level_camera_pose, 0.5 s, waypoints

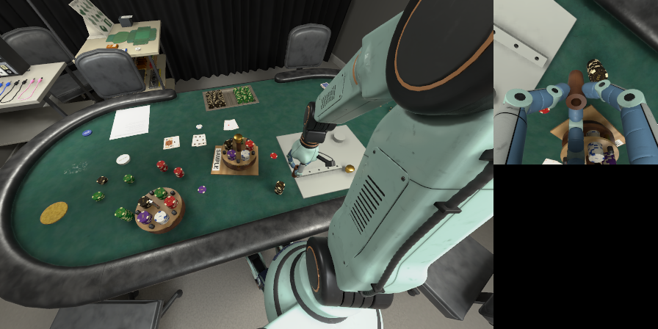R 200 544 356, 1 100 0, -95 0 -30, 16, tips 0 -16 145, 14 8 145, -13 8 146. Base. Camera 1477, 0 83 56, 100 0 0
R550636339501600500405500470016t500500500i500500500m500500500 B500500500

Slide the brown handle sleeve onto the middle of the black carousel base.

R502630328500600500404500471001t500521488i472484479m529483478
